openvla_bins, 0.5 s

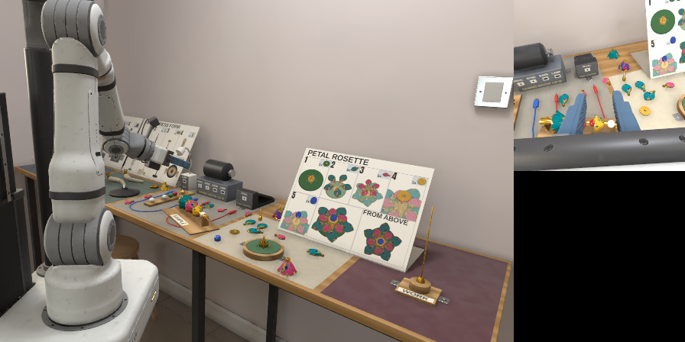R -234 -23 1158, 68 28 67, 64 20 -74, 33. Base. Camera 475, 5 -97 -23

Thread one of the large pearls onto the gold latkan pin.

68 154 200 119 87 130 76 128 128 128
